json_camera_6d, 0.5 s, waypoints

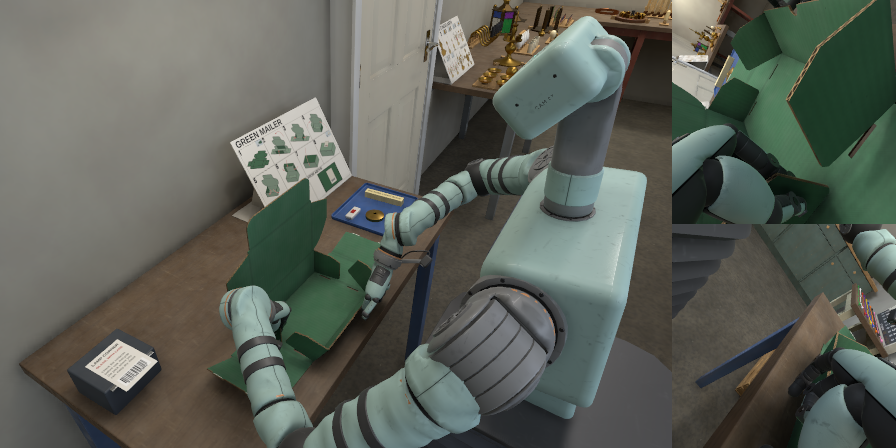R 84 199 1032, -12 76 63, -52 49 -69, 31, tips 13 9 91, 13 69 92, 5 37 62. L -134 239 988, -18 73 66, -53 50 -69, 0, tips 12 -32 104, 18 -41 105, 2 -42 104. Base. Camera 804, 0 -81 -58
{"right": {"position": [0.084, 0.199, 1.032], "rotation": [0.844, 0.415, -0.341, -0.523, 0.495, -0.694], "gripper": 0.031, "thumb": [0.013, 0.009, 0.091], "index": [0.013, 0.069, 0.092], "middle": [0.005, 0.037, 0.062]}, "left": {"position": [-0.134, 0.239, 0.988], "rotation": [0.831, 0.473, -0.292, -0.526, 0.498, -0.689], "gripper": 0.000, "thumb": [0.012, -0.032, 0.104], "index": [0.018, -0.041, 0.105], "middle": [0.002, -0.042, 0.104]}, "base": [0.000, 0.000, 0.000]}

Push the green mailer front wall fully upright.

{"right": {"position": [0.054, 0.176, 1.037], "rotation": [0.845, 0.411, -0.341, -0.521, 0.496, -0.694], "gripper": 0.031, "thumb": [0.012, 0.010, 0.091], "index": [0.013, 0.069, 0.092], "middle": [0.005, 0.036, 0.062]}, "left": {"position": [-0.134, 0.247, 0.993], "rotation": [0.836, 0.469, -0.286, -0.518, 0.499, -0.695], "gripper": 0.000, "thumb": [0.019, -0.069, 0.081], "index": [0.014, -0.014, 0.088], "middle": [0.004, -0.030, 0.097]}, "base": [0.000, 0.000, 0.000]}
